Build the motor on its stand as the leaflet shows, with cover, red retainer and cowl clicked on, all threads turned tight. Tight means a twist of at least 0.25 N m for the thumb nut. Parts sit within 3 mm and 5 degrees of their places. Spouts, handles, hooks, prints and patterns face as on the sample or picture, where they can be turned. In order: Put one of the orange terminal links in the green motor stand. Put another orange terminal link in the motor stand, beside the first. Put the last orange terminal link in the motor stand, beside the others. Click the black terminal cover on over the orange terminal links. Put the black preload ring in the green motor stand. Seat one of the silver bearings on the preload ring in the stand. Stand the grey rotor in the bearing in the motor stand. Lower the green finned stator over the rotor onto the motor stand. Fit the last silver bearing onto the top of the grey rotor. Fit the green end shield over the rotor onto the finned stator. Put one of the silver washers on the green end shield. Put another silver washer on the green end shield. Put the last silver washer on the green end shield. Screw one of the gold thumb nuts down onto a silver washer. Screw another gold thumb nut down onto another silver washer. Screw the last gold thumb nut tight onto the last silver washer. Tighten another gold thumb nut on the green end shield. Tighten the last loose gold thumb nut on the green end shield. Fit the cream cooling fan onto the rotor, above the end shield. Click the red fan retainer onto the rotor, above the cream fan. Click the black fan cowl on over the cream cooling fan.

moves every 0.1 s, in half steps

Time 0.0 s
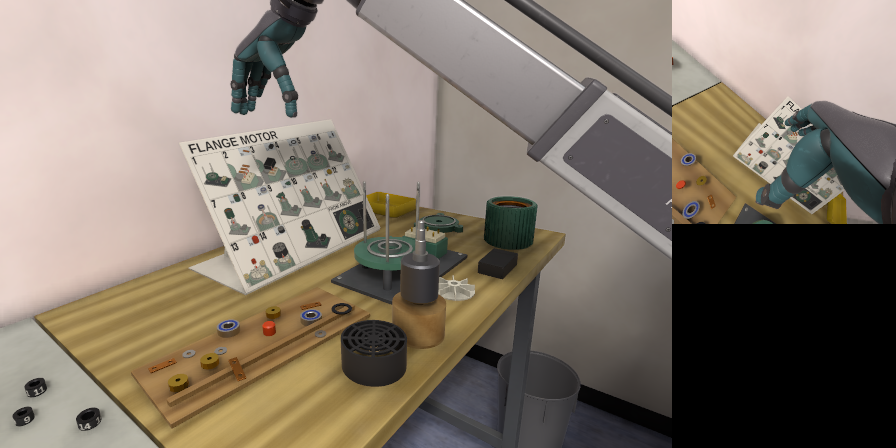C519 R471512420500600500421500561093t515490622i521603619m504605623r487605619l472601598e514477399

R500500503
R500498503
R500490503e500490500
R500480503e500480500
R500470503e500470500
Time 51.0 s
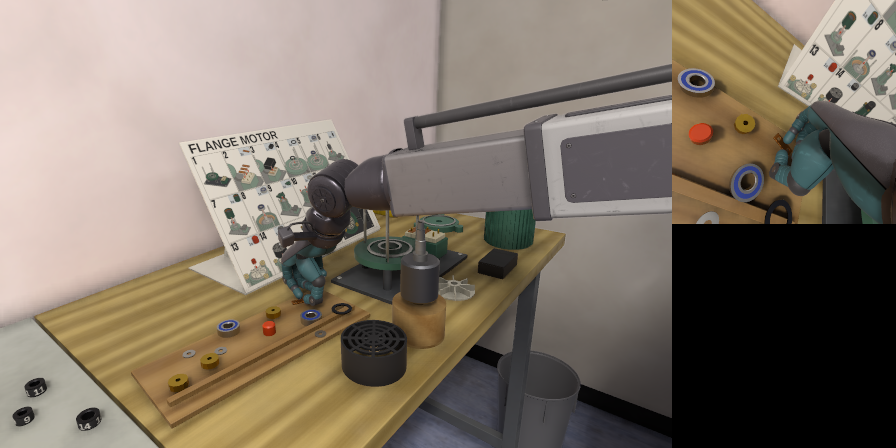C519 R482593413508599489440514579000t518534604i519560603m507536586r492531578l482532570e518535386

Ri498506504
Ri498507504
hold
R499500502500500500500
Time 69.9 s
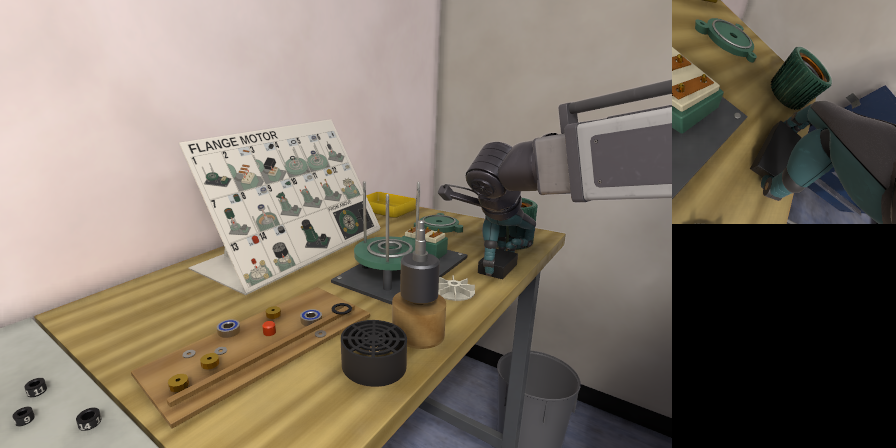C519 R574590442500600500563500578075t515504622i523596621m506593623r491530574l483531565e572534398

Rr500499496l501500496
Rr500499496l501499496
Rr500499496l500499496
R499496502r500499496
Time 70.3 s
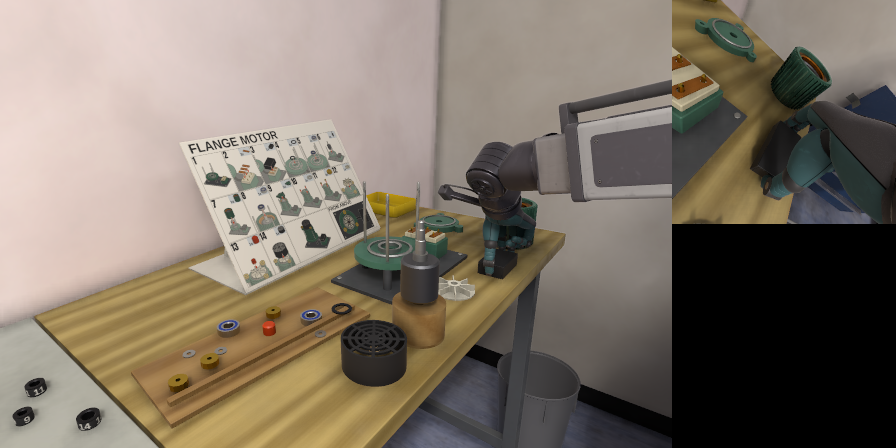C519 R574590442500600500563500578075t516505623i524595621m507593623r492529569l483530560e572534398

R498490503500498500500r500499496
R494480505500490500500r500500496l501501498
R488474509500482500500
R484472511500474500500
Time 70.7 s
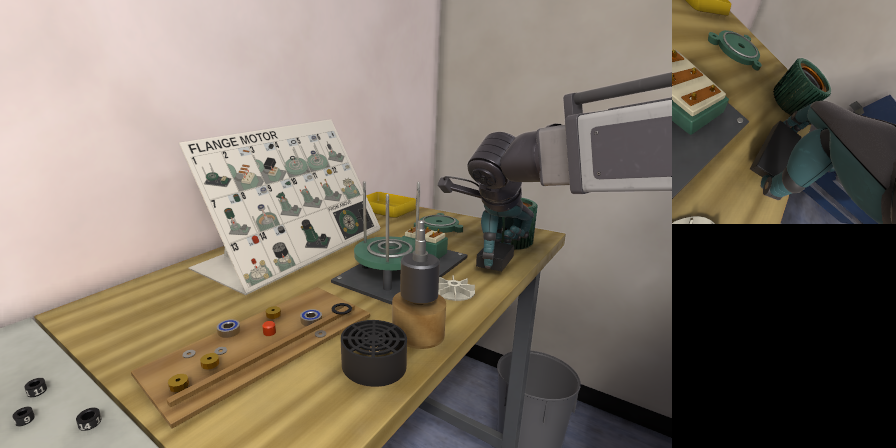C519 R573585443500600500556500583075t516504623i524595622m507593623r492529566l484531557e573531398

R480472513500468500500r500500497
R478474513500466500500
R476474515502464501500
R478474516502464501500
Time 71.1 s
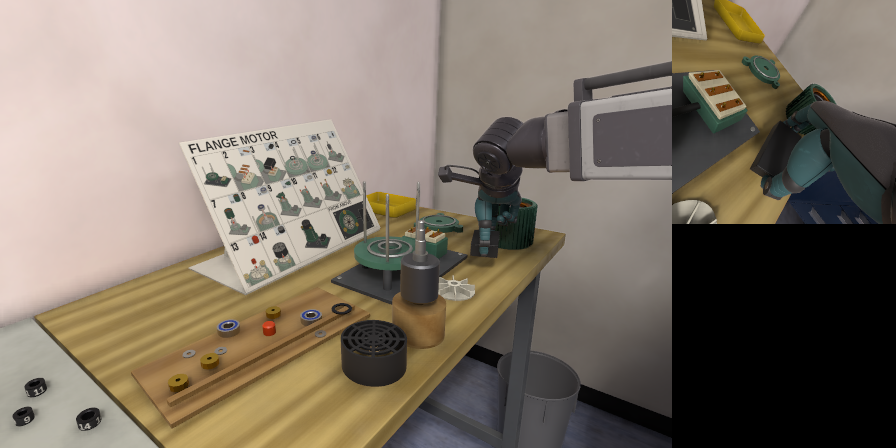C519 R568580446500600500533500595075t516504623i524595622m507593623r492528565l484531556e575526397

R478474516500464500500
R476474515500464500500
R476474515499464502500
R476474515500464503500
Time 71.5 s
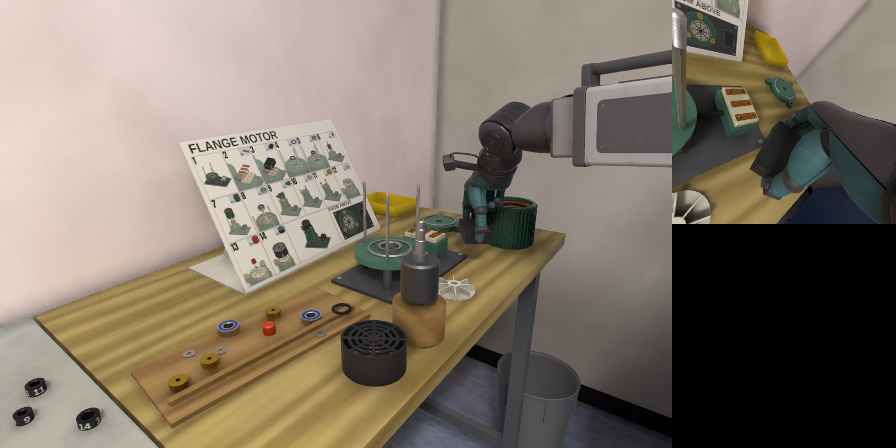C519 R563574449500600500507500600075t516504623i524595622m507593623r492528565l484531556e577521399

R478476516502464501500
R478478516500464500500
R476478515500464500500
R474484515500462500500
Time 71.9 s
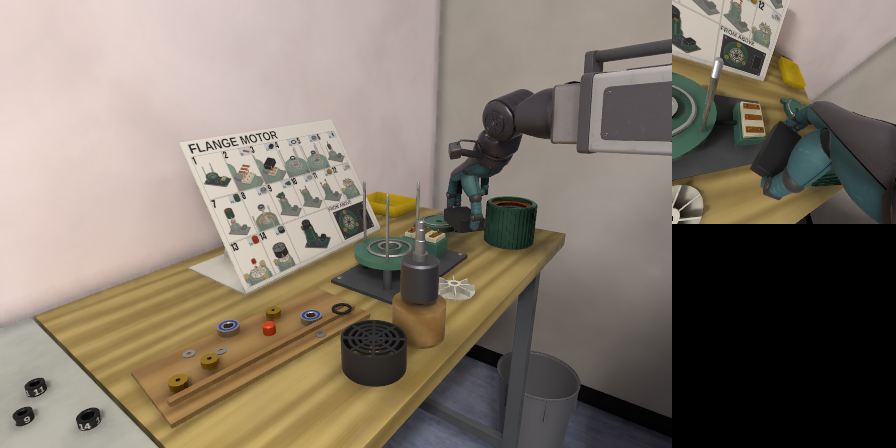C519 R558569452500600500480500598075t516504623i524595622m507593623r492528565l484531556e579517403

R472492517499464502500
R470498520499464502500
R469500521502464501500
R467502520502464501500
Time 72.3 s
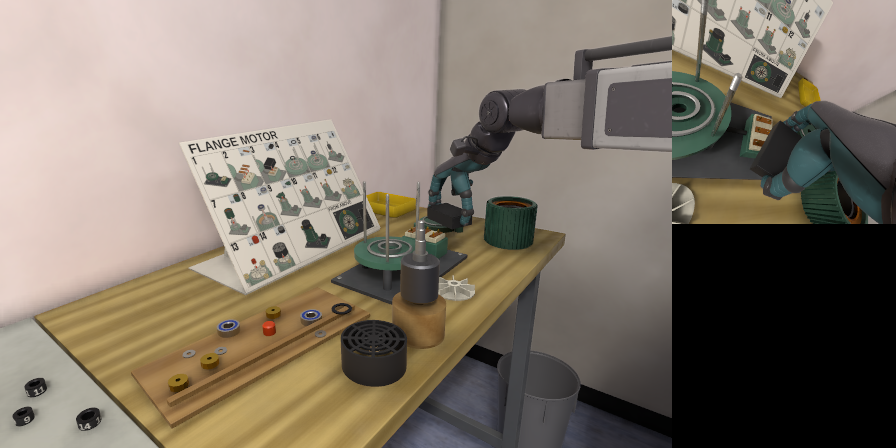C519 R552569456500600500455500589075t516504623i524595622m507593623r492528565l484531556e579517409

R467504520500464500500
R469504521499464502500
R470504520499464502500
R472506517500466500500
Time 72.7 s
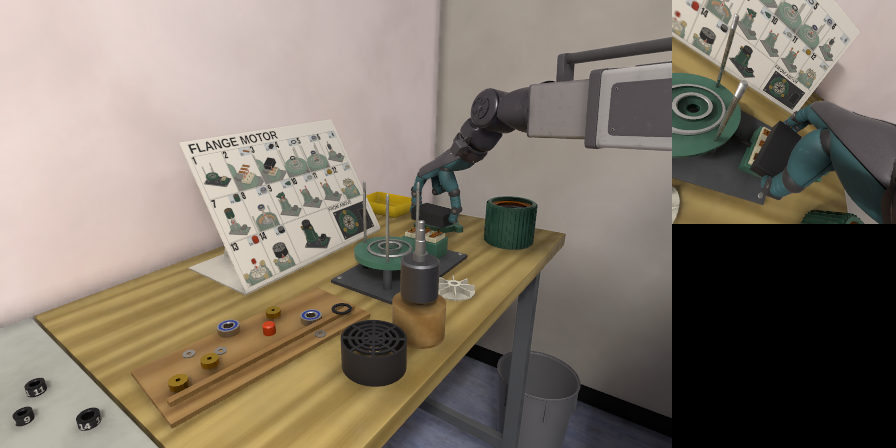C519 R546569460500600500433500574075t516504623i524595622m507593623r492528565l484531556e578517418

R474508515500470500500
R482508511500480500500
R490508507500490500500
hold
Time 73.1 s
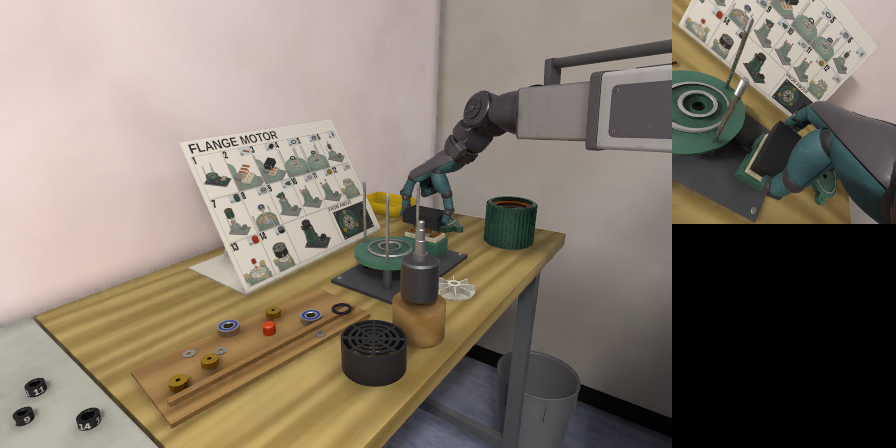C519 R542571462500600500424500565075t516504623i524595622m507593623r492528565l484531556e576519424

hold
R500500500499500502500
hold
hold
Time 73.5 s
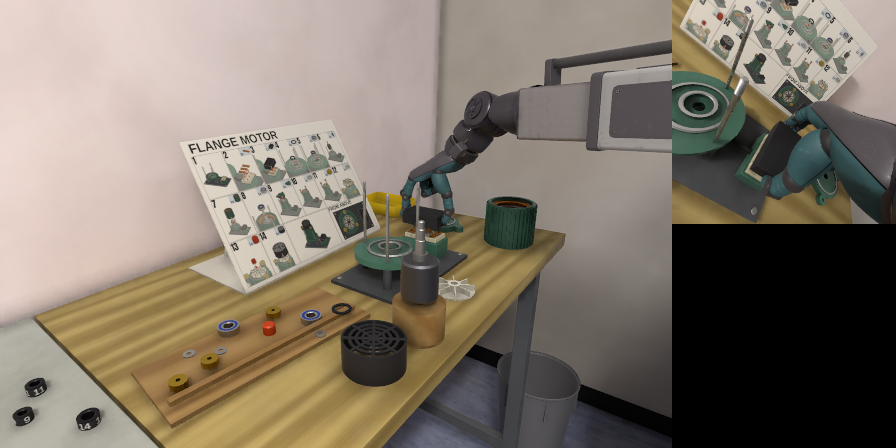C519 R542571461499600499424500565075t516504623i524595622m507593623r492528565l484531556e576519424

R499502502
R499504502500498500500
R500506500499498502500
R500508500
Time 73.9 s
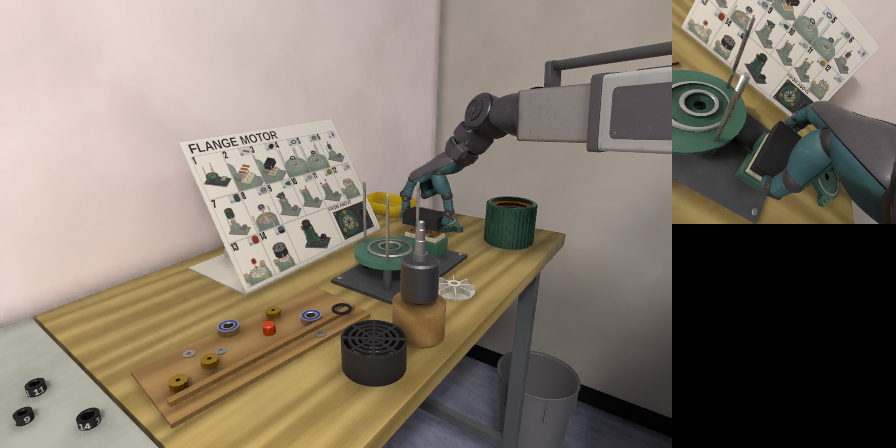C519 R542572461499600499424500564075t516504623i524595622m507593623r492528565l484531556e577520424

R500508500
R497510500
R499510502
R499510502
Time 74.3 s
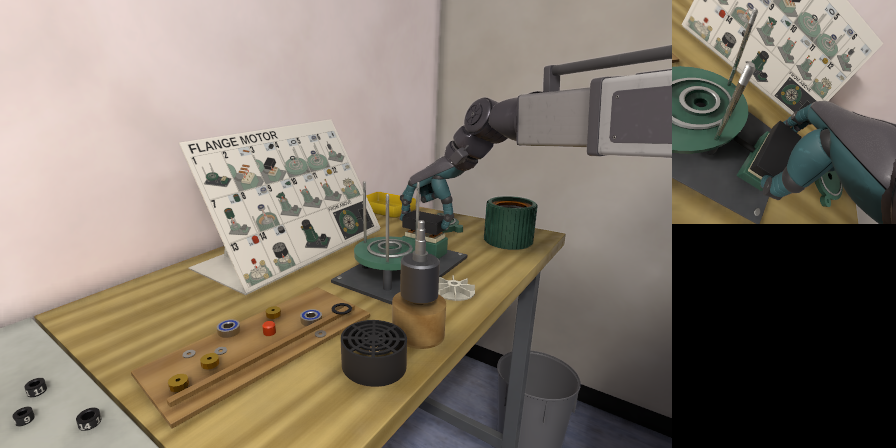C519 R542574461499600499424500564075t516504623i524595622m507593623r492528565l484531556e577521424

R500510500
R500510500
R499510502
R499510502
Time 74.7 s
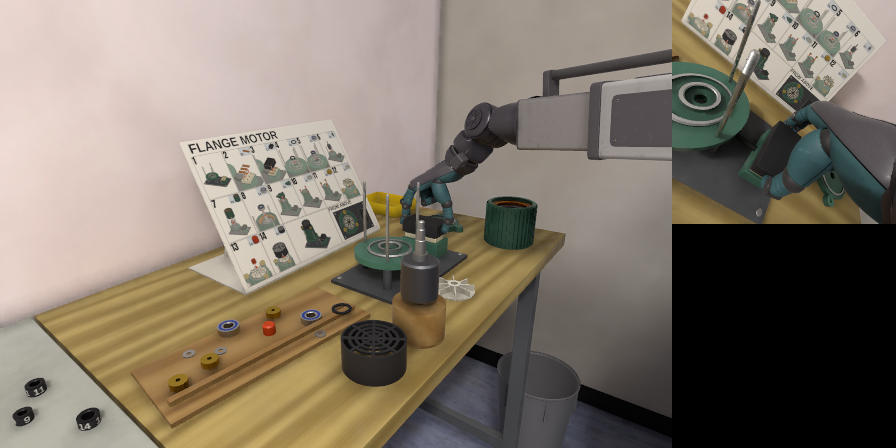C519 R542576462499600499424500564075t516504623i524595622m507593623r492528565l484531556e577523424

R498512499
R500512500
R499510502
R499510502
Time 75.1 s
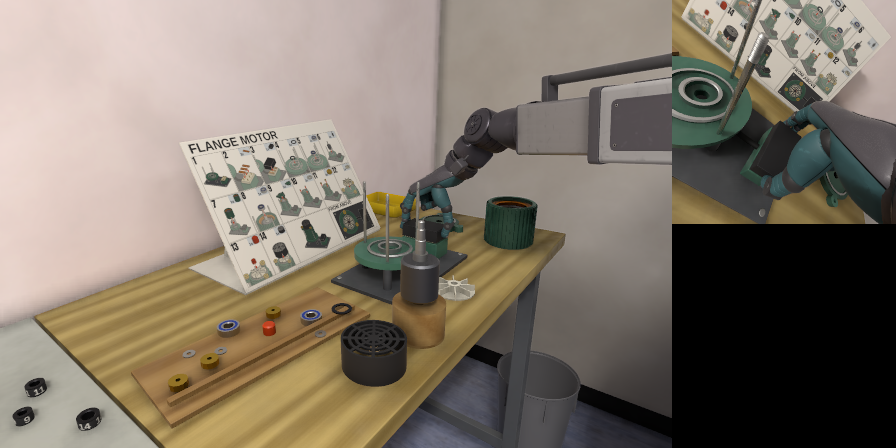C519 R542578461499600499424500564075t516504623i524595622m507593623r492528565l484531556e577525424

R499510502
R499500502
hold
Rt501531495i499490502m499480498
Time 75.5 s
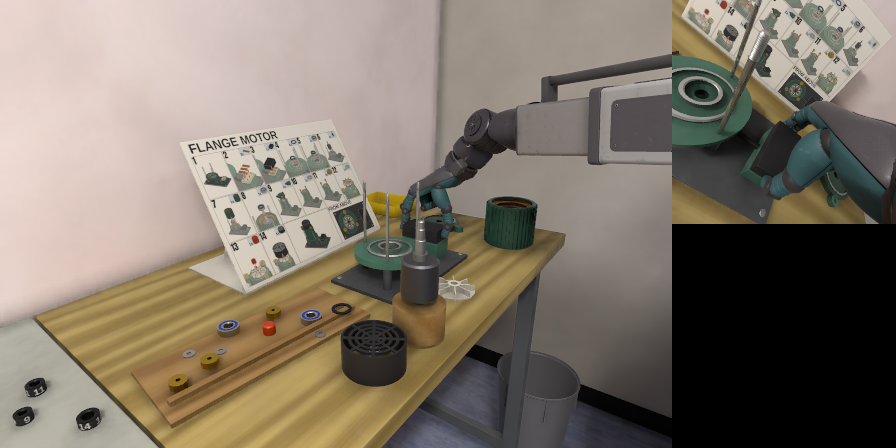C519 R542579461499600499424500564075t516504623i524595622m506593623r492528565l484531556e577525424

hold
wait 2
R500502500
R500506500t502541491i500485502m500476497l500500501
R499512502t502543490i500483502m500475496
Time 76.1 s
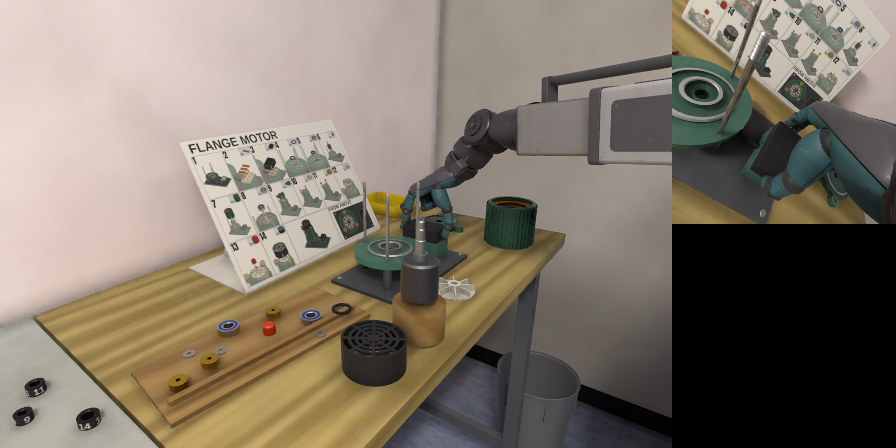C519 R542579461499600499424500564075t516504622i524596621m506592623r492528565l483531556e577525424

R499516502
R499520502i499483502m499474496
hold
Rt502543490i498481502m500475496
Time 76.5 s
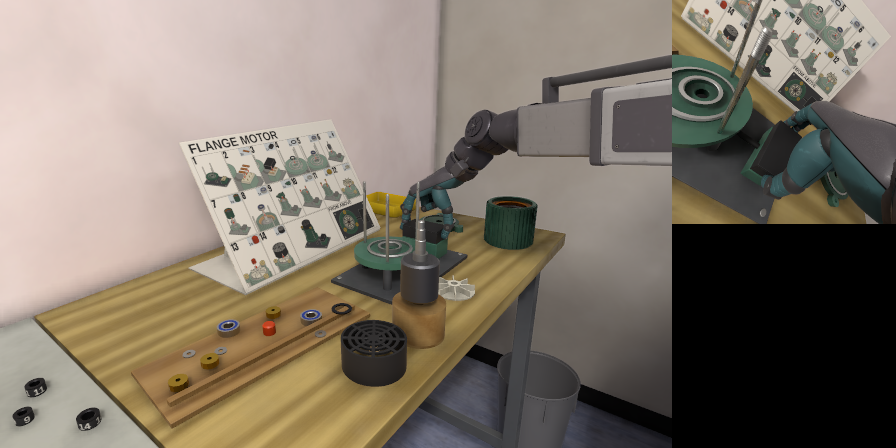C519 R542579461498600499424499565074t516505622i524596621m506593623r492528565l483531557e577526425

R499520502
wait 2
R499524502
R499528502
R499528502
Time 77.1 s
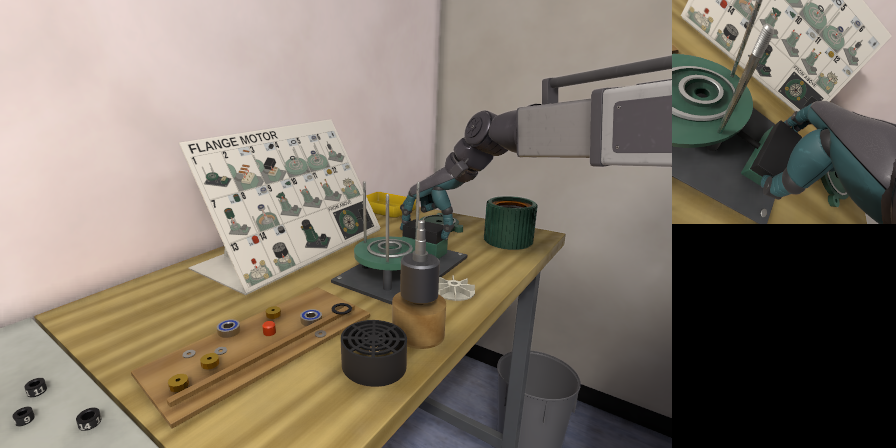C519 R542579461498600499424499565074t516505622i523596621m507593623r492528565l483531557e577526425

R499528502
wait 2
R499518502
R499510502
R499502502
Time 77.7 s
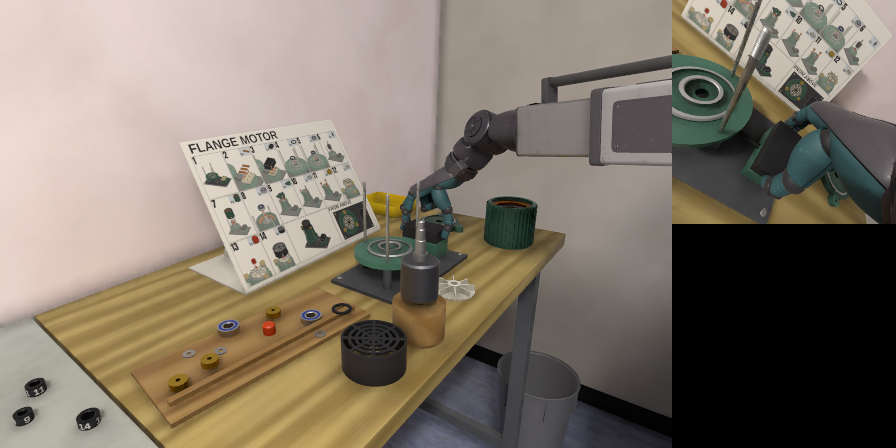C519 R542579461499600499424500565074t516505623i523595622m507593623r492528565l483531557e577526425

R499496502
R499494502
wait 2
R499498502
R499500502t502534494i499487502m499482498
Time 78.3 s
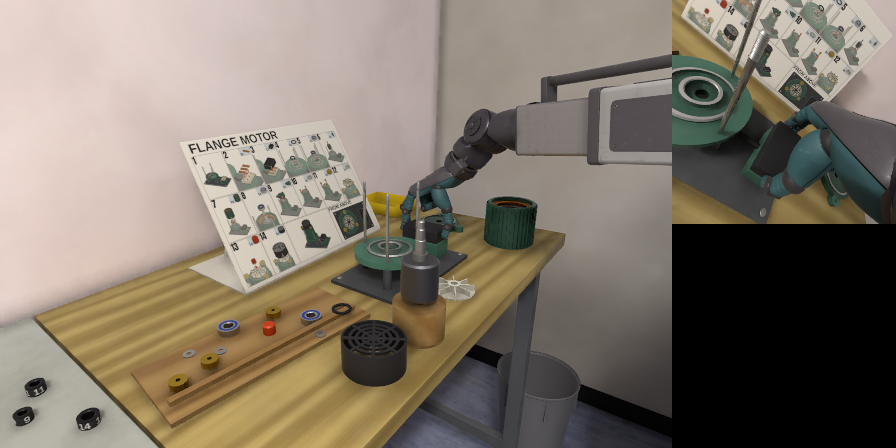C519 R542579461499600498424500565074t516504623i523595622m506592623r492528565l483531557e577525424

Rt500512500i500496501m500494500r500500499
Rt500499500i499500500m500501500r500500501l501500500
Ri500499500r499500500l500500499
Ri500501500m500501500r500500499l499500500
Rt500501500m500501500r500500499l500500501
Rt500498500i500503499m500503500l500500501
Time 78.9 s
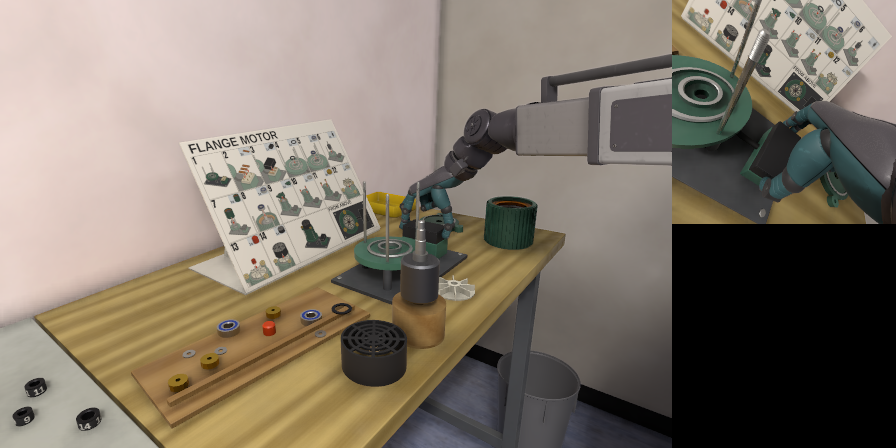C519 R542579461499600499424500564080t516501623i524597621m506595623r492528565l482531556e577525424

Rt500494500i500504499m500506500r500500503l500500502
Rt499493499m500507500r500499505l500501505
Rt499496499i500501500m500504500r500502509l500501510
Ri500499500m500501500r499502508l500501510
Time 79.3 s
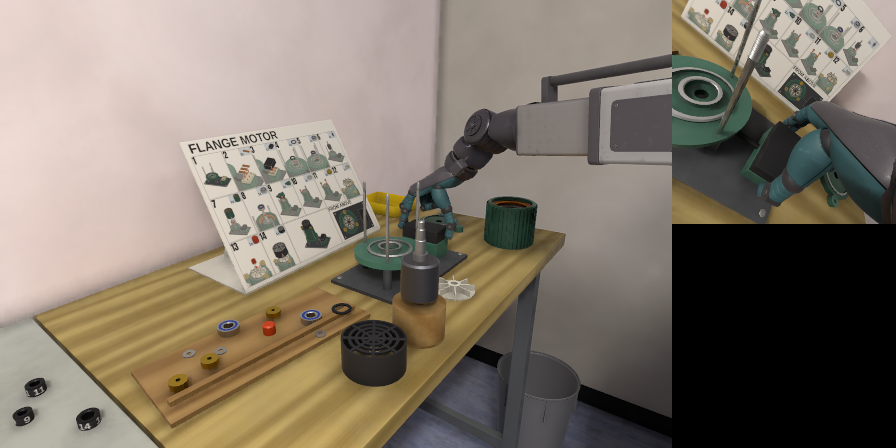C519 R542579461499600499424500564091t515495622i524601620m506601623r492528570l482531562e577525424

Rt500501500i500498501m500499500l500501507
Rm500498500r500501503l500500504
Rr500501502l500501502
Rl500501502
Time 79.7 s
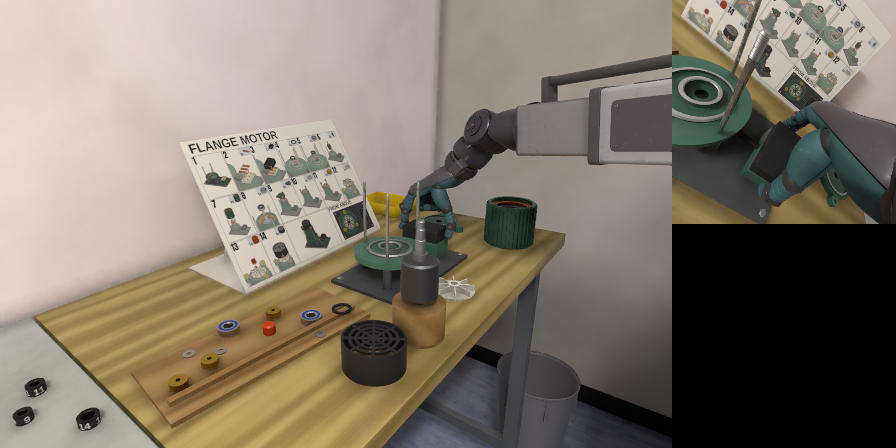C519 R542579461499600499424500564088t515496622i524599621m506599623r491531578l482532569e577525424

Rl500501502
R500494500
R500486500
R497474500
R497466500
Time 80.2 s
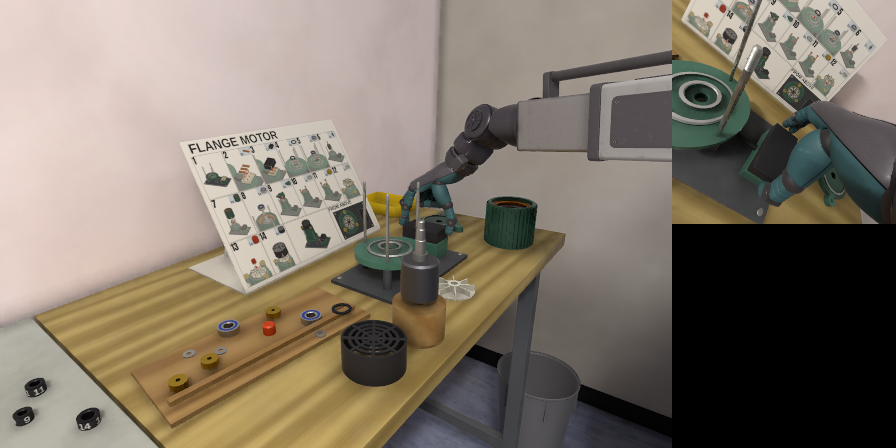C519 R542577461499600499424500565088t515496622i524599621m506599623r491531578l482532570e577523424

R500468500
R500476500
R499488502
hold
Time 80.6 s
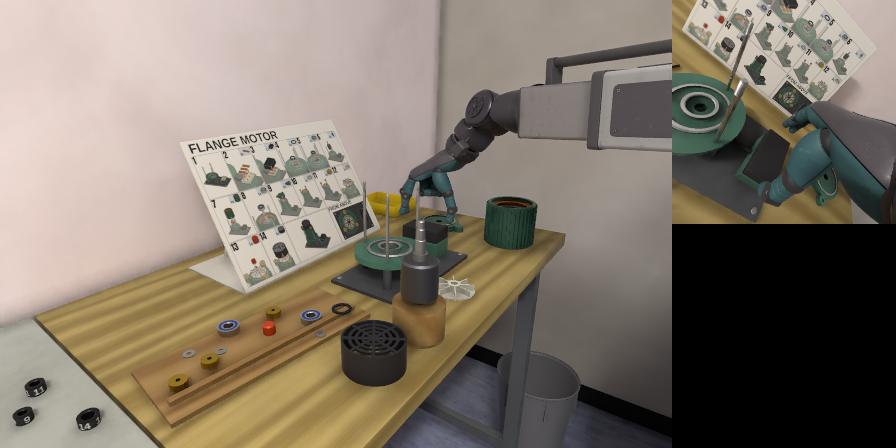C519 R542570461499600499424500564088t515496622i524599621m506599623r491531578l482532570e577518424

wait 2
Rm500499500
Rt500498500i498501499m499486500
Rt500496500i495503499m498463492
Rt499495500i493504498m499451480
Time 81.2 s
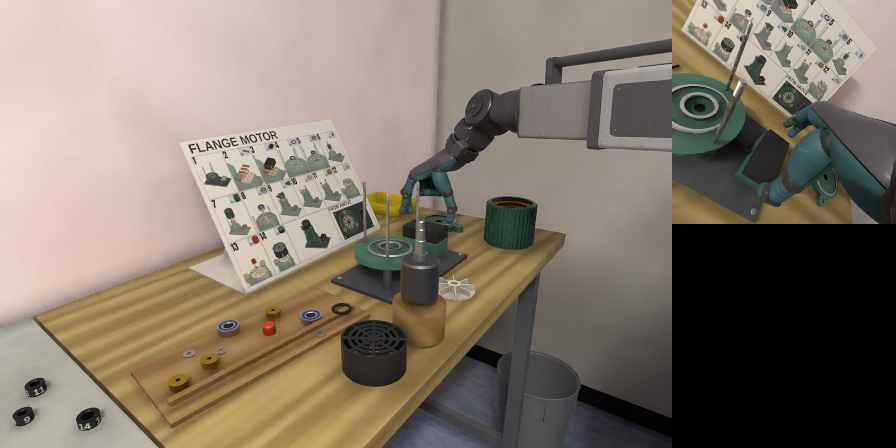C519 R542570461499600499424500564081t515495622i521600620m505582622r491531578l482532570e577518424

Rt500495500m501456470
Rt500497500i497502499m502474473
hold
Rm500496493
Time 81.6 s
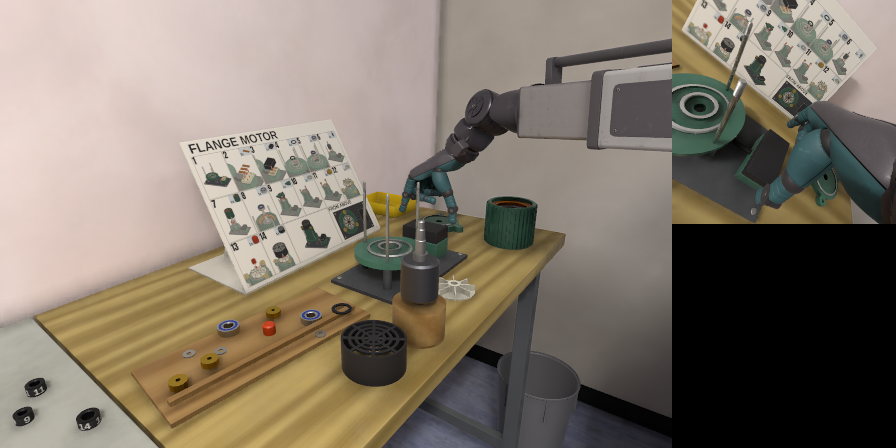C519 R542570461499600499424500564066t515490622i516603619m506538590r491531578l482532570e577518424

Rm500499497
R494494501500502500500t500504500i500497501
R486484502500506500500t500507500i500494502
R470466503500516500500t500510500i500491503
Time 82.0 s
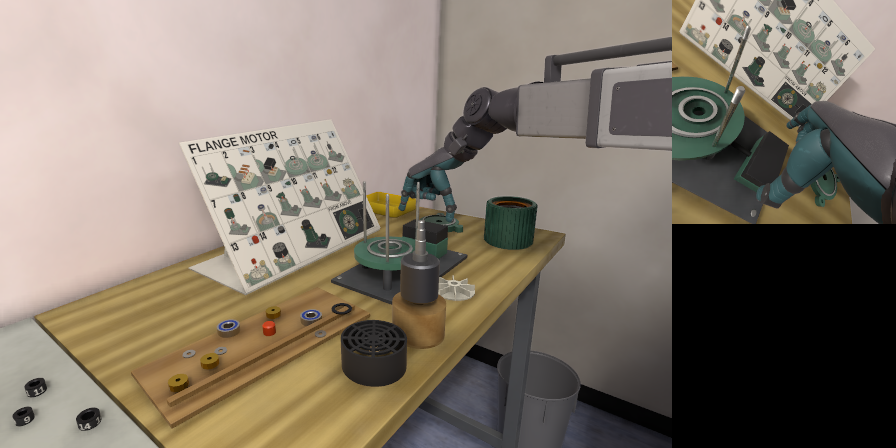C519 R541569461499600499425500566060t515494622i516600620m506536587r491531578l482532570e576517424

R453446502500526500500t500510500i499490502
R440432503501532498500t500510497i499490496
R434424505503536500500t500511489i500490490
R430422507502538501500t500510487i501490485
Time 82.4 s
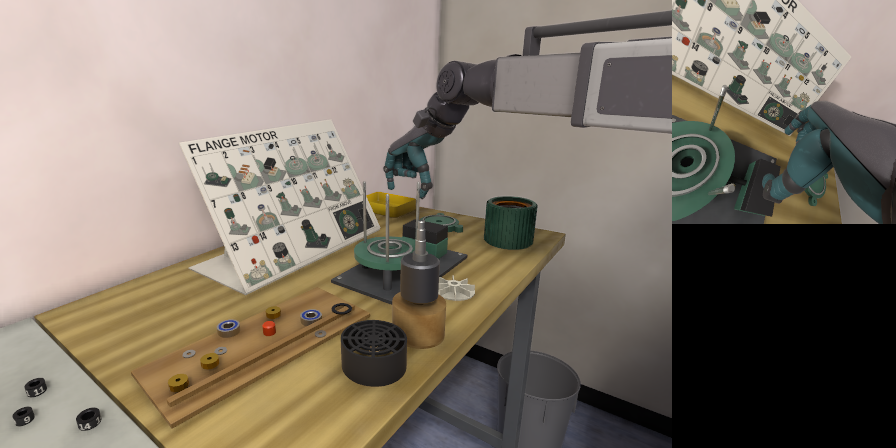C519 R530555462499600500441500581039t515508618i515586617m506536587r491531578l482532570e563506421

R428422506502538501500t501509489i502490488
R430422503500538500500t501509493i501490493
R432426501500538500500t501507496i500497498
R438444489501538498500t500505497i500498499
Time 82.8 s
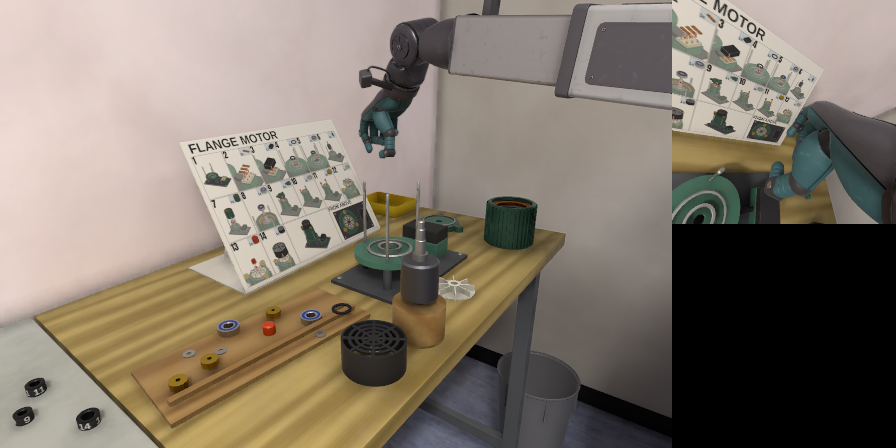C519 R515539463499600500466499594022t516519606i517575606m506536587r491531578l482532570e545492418

R450472470503538500500t500504498i500497500
R464504445502538501500t500505499i501493498m500499499r500500499l501500500
R474530425500538500500t500501500i500499500m501500500l500500501
R480546414500538500500t501503499i501496499
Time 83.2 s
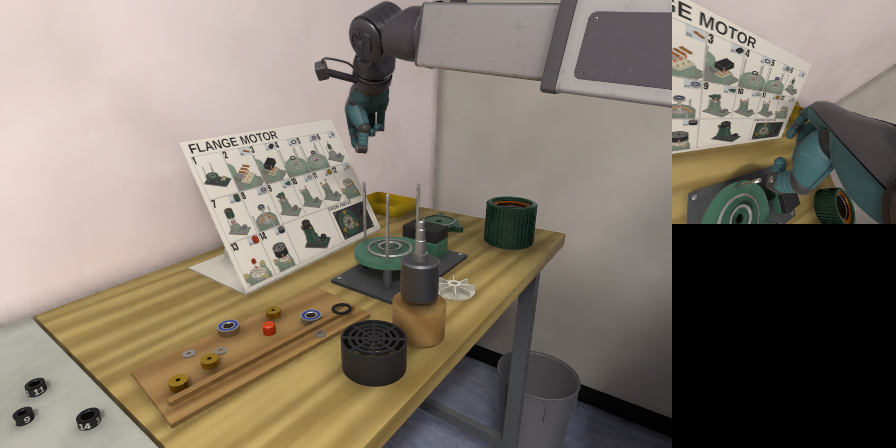C519 R507538452499600502493498600015t517524605i517571605m506536586r491531578l482532570e531492406

R482552411501538498500t501499500i500501501m500501501l500500501
R482552411500538497500t500499500
R480552410498538499500
R480552410500538500500
